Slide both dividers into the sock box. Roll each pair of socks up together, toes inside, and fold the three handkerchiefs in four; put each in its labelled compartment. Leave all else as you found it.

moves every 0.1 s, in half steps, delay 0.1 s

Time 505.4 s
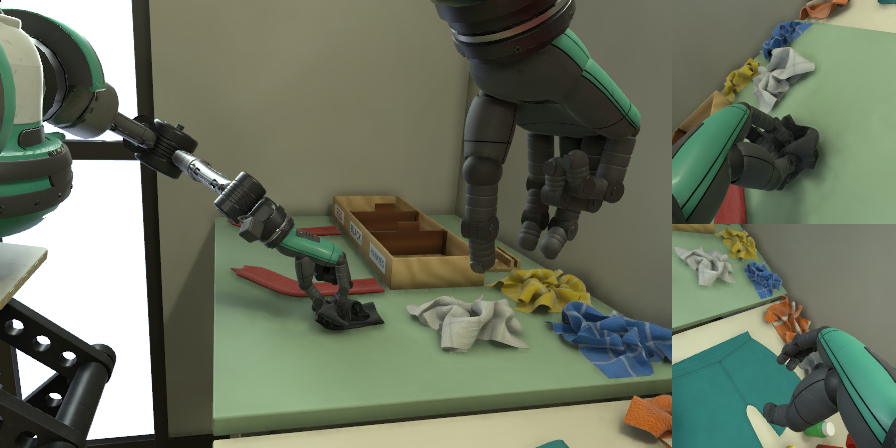C516 R532525335500600500578499562049t515515625i523579626m506579626r490540566l478539559e439490284 L503590449517598501402517493000t518457622i525441625m502449622r490457556l478458551e422539517

L514488501499500522500
L514486501499500522500
L513484502498498523500t502470483
L514486501499500524500
L518488503498500526500
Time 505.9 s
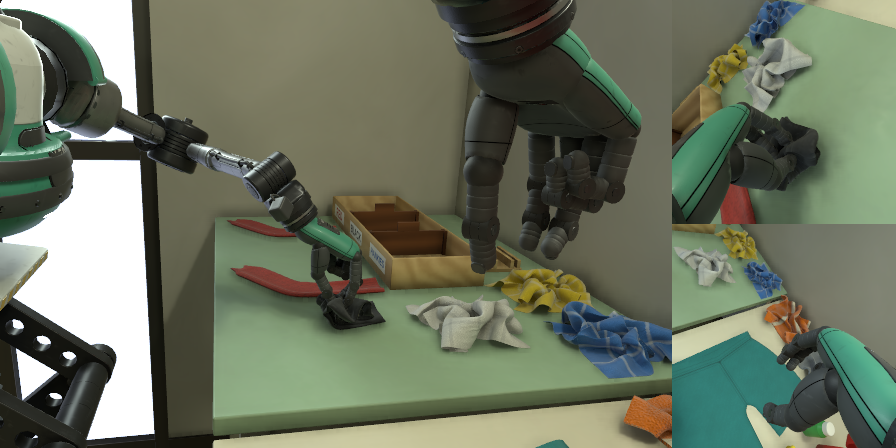C516 R532526335500600500578500562049t515515625i523579626m506579626r490540566l478539559e439490284 L506587449499600500400498492000t518456622i524441626m502450622r490457556l478458551e428537514

L519488501497500528500
L519488501497500528500
L519488501500500527500
L519490501500500527500
L519490501500500527500
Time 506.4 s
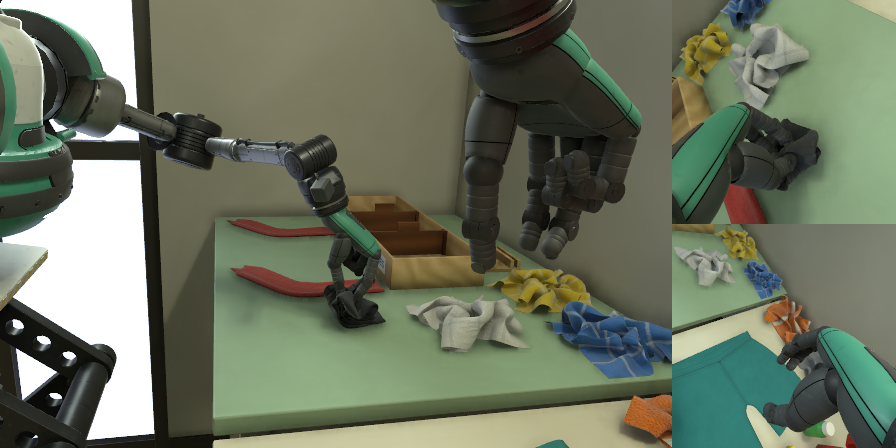C516 R532526335500600500578500562049t515515625i523579626m506579626r490540566l478539559e439490284 L510584450475597498403475493000t518456622i524441626m502450622r490457556l478458551e437534509

L519490501497500528500
L517494500498500526500
L516498502498500523500
L516500502499500522500
L518500503499500522500
